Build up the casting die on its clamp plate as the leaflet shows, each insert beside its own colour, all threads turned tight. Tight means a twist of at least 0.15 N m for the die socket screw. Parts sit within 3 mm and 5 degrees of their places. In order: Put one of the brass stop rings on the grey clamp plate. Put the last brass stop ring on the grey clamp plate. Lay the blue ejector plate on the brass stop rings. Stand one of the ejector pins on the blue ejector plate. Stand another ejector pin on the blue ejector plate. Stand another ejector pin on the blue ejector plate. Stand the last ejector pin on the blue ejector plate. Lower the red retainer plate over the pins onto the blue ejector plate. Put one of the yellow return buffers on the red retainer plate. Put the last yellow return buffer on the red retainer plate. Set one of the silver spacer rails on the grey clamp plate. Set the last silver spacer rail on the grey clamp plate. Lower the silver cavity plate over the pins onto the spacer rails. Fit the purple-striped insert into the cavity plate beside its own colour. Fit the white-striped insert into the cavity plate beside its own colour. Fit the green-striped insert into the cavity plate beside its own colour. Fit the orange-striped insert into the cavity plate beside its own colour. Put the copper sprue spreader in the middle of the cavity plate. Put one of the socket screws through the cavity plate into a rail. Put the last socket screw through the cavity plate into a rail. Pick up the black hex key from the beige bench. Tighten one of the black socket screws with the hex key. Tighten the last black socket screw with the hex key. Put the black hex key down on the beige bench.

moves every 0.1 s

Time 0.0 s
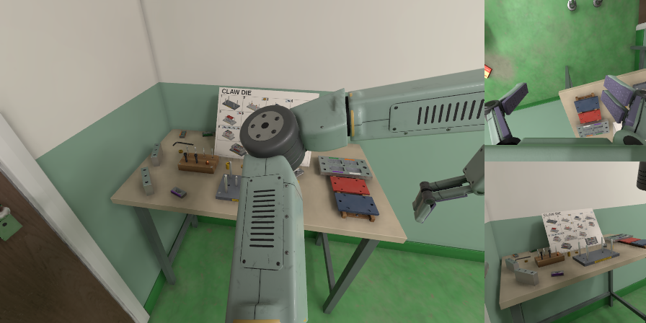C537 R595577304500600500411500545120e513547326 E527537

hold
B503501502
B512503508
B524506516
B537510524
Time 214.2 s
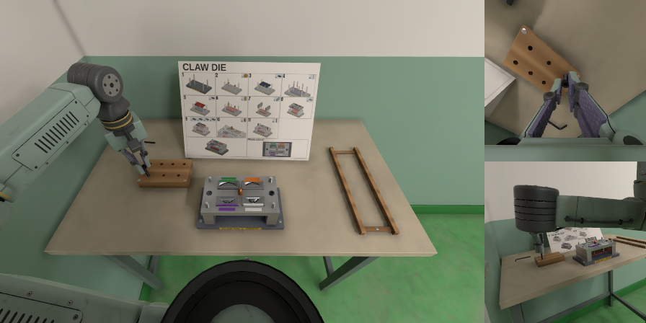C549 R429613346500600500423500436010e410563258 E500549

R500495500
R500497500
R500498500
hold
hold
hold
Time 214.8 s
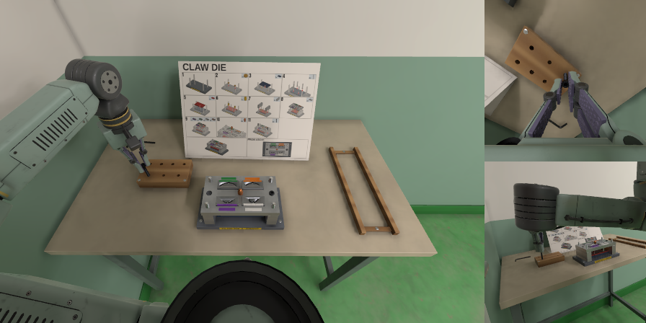C549 R429612346501600500423500436010e411562258 E500549

R500492500
R500483500
R501479500
R503479499
R512477494500502500500
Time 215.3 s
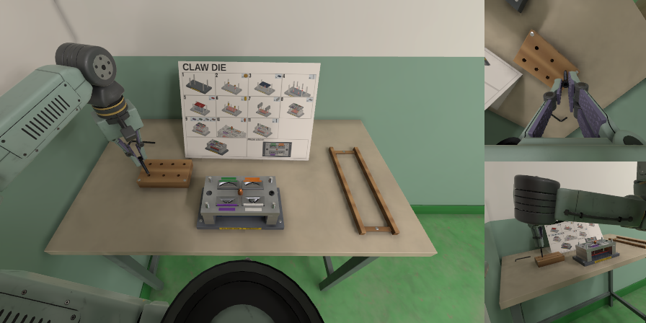C549 R429603346501600500423501436010e411558259 E500549

R522473489500505500500e505476494
R535475484500508500500e507469490
R543482480500509500500e506477492
R547487478499510500500
R548490477499510499500
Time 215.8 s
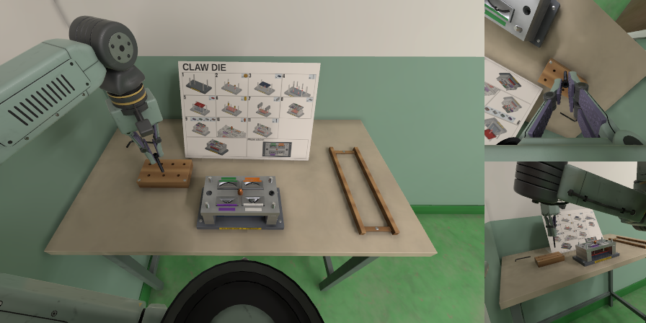C549 R448592337499600500415500448010e414547255 E500549

R549492477499510499500
R549493477500511499500
R548497478500511499500e503493506
R544502480499509499500e501501513
R531509486499506499500e498509513
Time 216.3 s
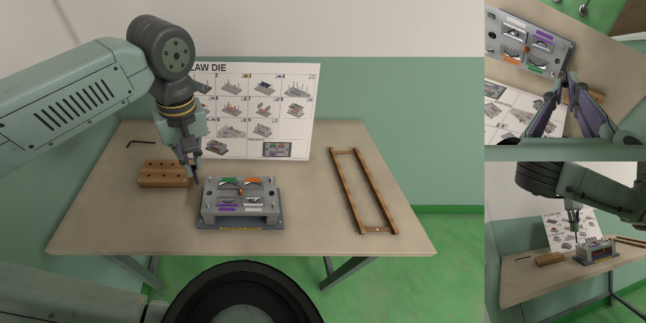C549 R474590325499600500406499465010e415544258 E500549

R516514493499504499500e497509507
R507510497
R502503499
hold
hold
hold
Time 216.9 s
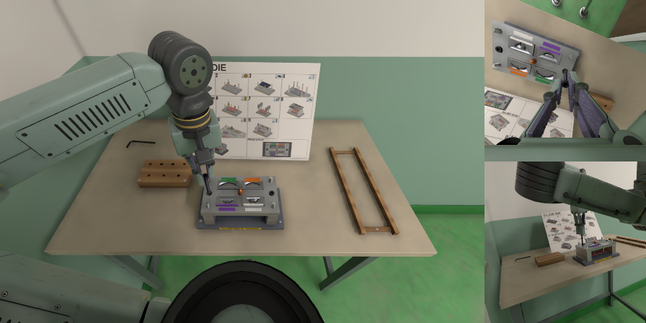C549 R478594323500600499405500468010e415546260 E500549

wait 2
R501499500
R501500499501500499500
R501505499
R500510499
R500511500
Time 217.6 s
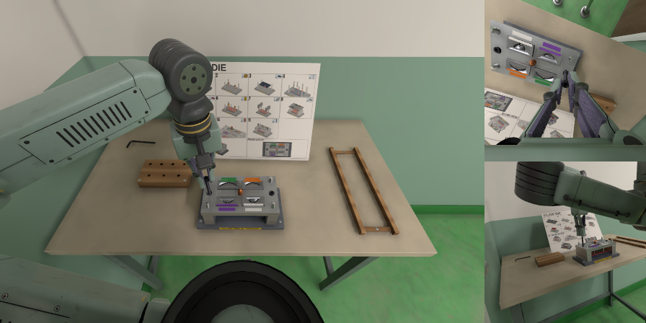C549 R478596322501600500405501468010e414548259 E500549

R500511500
R500515500
R500521500
R500523500
R500523500
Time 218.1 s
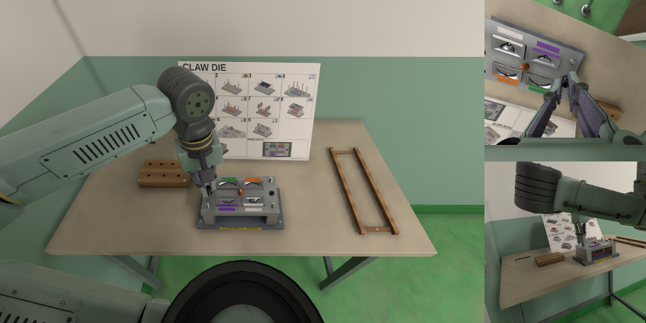C549 R478607322501600500405501468010e413552260 E500549

R500516500
R500510500
hold
R500501500
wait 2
R500501500500500500510
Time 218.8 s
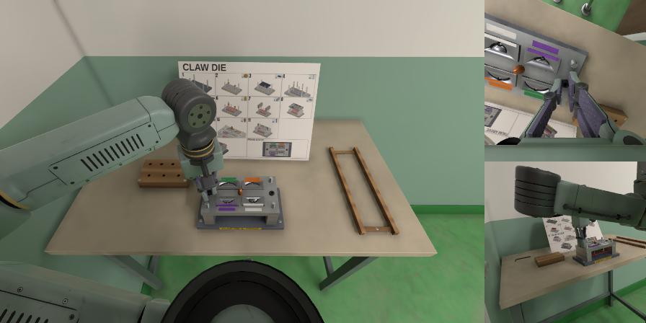C549 R478610322501600500405501468010e412555260 E500549

R500501500500500500506
hold
hold
hold
hold
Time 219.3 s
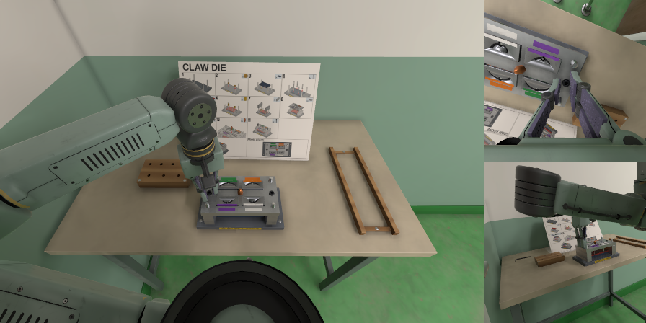C549 R479610323501600500405501468016e412555260 E500549

R499496500
R499492500
R500493500
hold
hold
hold
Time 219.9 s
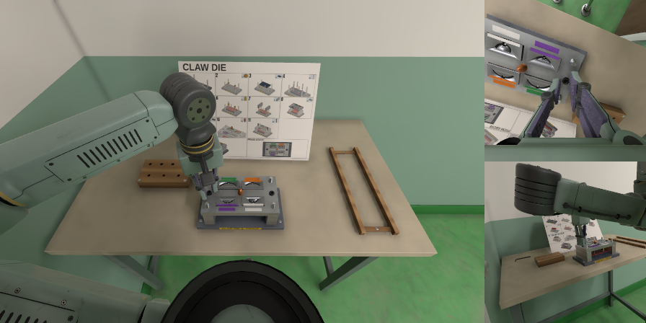C549 R478608322501600500405501468016e413554260 E500549

R496492504500493500500
R490486509500484500500
R484487514500474500500e505483495
R479492519500466500500e505481494
R475497522500461500500
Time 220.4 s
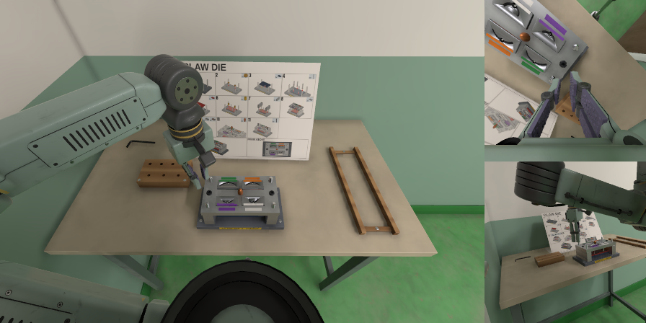C549 R472603329501600500423501436016e414547258 E500549

R474500522500460500500
R474502523500459500500e500502505
R474504524500458501500e499507510
R475505523500459501500
R475505522500459500500
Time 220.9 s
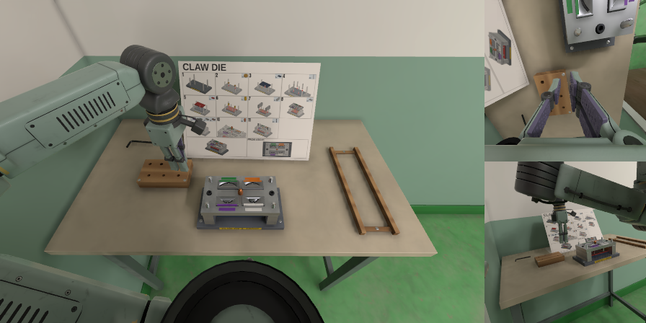C549 R458604341501600500491500400016e415546261 E500549

R475505522501459500500e500506509
R474506523501458501500e499510512
R475507523500459501500e501504513
R474506523500459500500
R475506522500459500500
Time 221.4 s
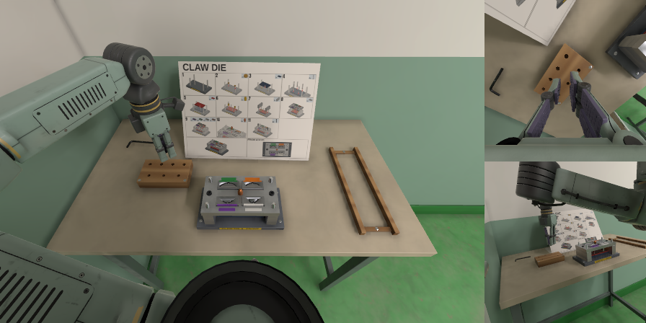C549 R444607354501600500564500423016e416547268 E500549

R474506523500458500500
R476506523501459501500
R475506523501458501500
R475506522500459501500
R474506523500459500500
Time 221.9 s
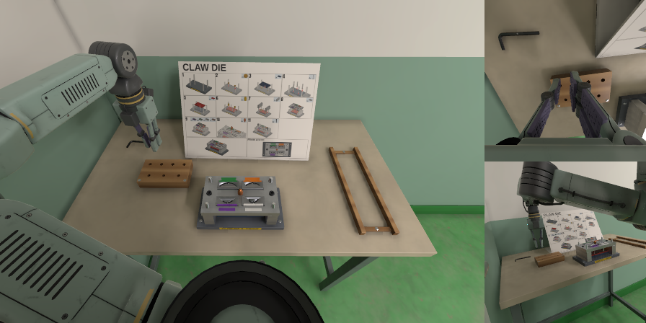C549 R429611366500600500600500493016e419547277 E500549

R475506523501460500500
R475506523501459501500
R475507523500458501500
R475508523500459501500
R475509523500459500500
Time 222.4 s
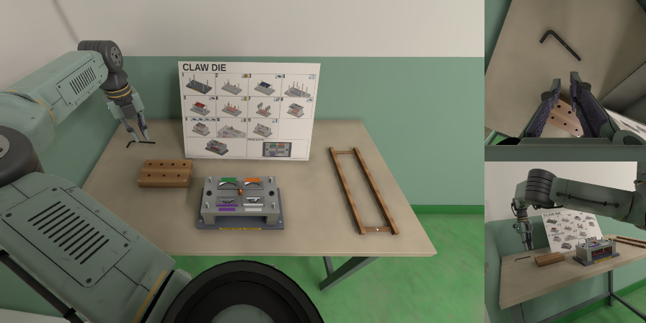C549 R415614379500600500576500565016e424550289 E500549

R475510523500458500500
R476512522500461501500
R478515521501464501500
R484517515501474501500
R491517509500485501500
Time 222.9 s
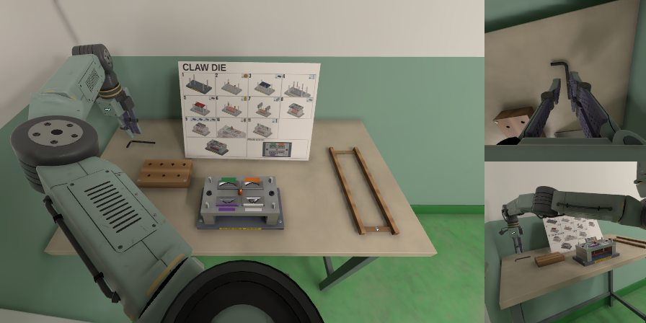C549 R403622390501600500517500598016e432559304 E500549

R497511504500493501500
hold
R499500500
hold
hold
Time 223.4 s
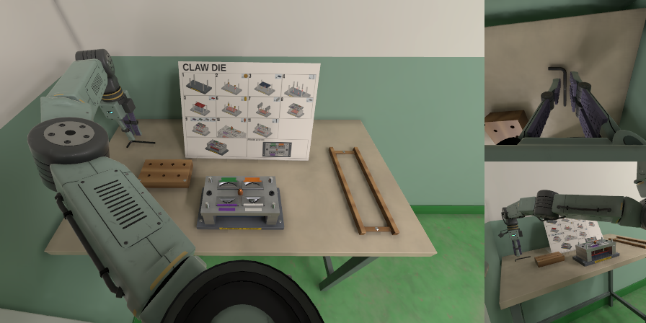C549 R402624391500600500511500599016e433561306 E500549

hold
hold
R500507500
R500515500501501500500
R500516500
R500512500
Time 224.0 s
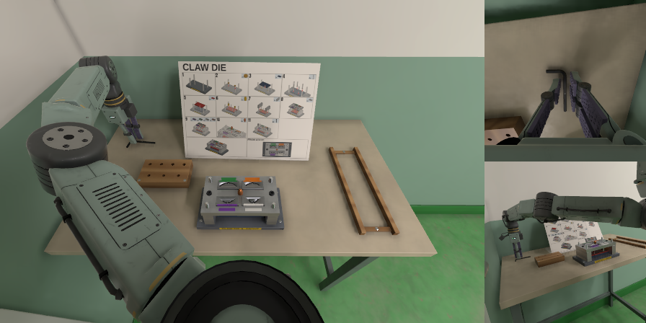C549 R402629391500600501512499599016e432563305 E500549

R500507500
hold
hold
R500502500499500500484
hold
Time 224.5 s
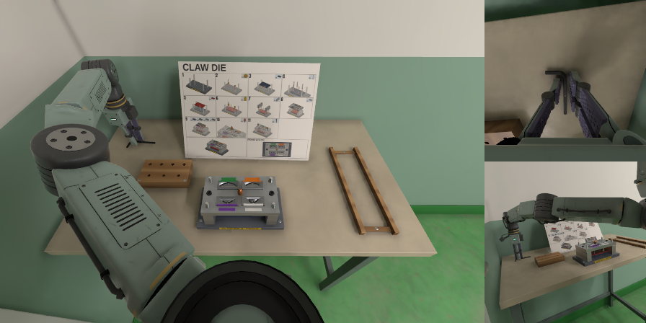C549 R402630391500600500512500599013e432564306 E500549

hold
hold
hold
hold
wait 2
R505490494500505500500
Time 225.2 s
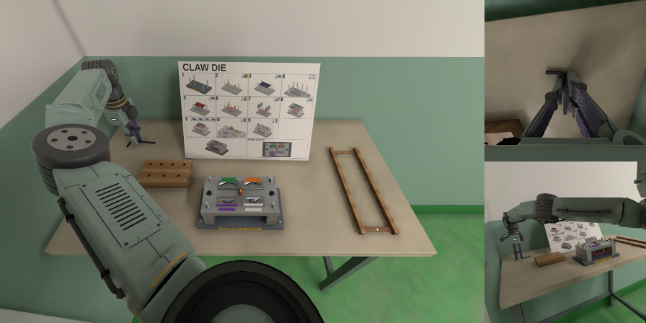C549 R402631391500600500512500599006e432564306 E500549

R511479487500511500500
R517469480500517499500
R522465475500523499500
R527467470500527499500
R530472466500530499500
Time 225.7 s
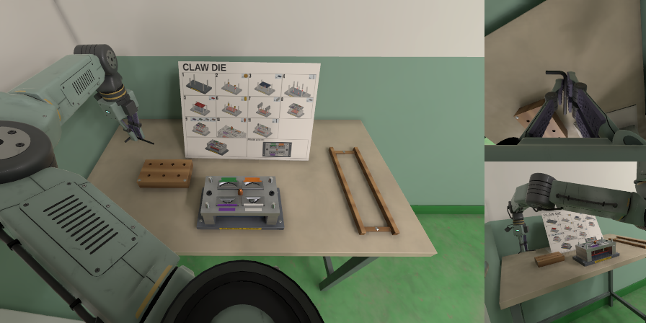C549 R412616380500600501546499589006e424550289 E500549

R531476465499531499500e488485464
R532476464499532499500e488493465
R532477464499533499500e489496467
R532477463499534500500e489503470
R533479463499533500500e491504472
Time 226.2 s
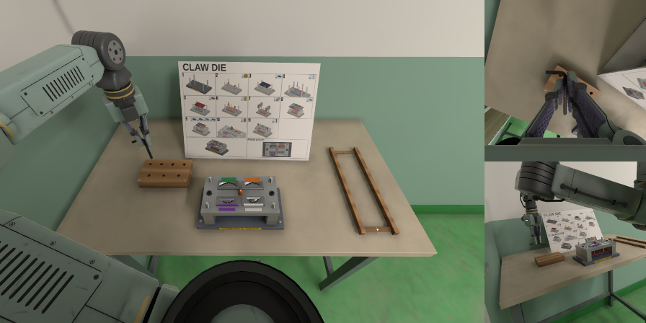C549 R428604362500600501585500552006e417545270 E500549

R532481464499533499500e494500474
R533483463499534499500e495499474
R534486462499535499500e496500476
R534487462499534499500e496503478
R534487464498533496500e497503481
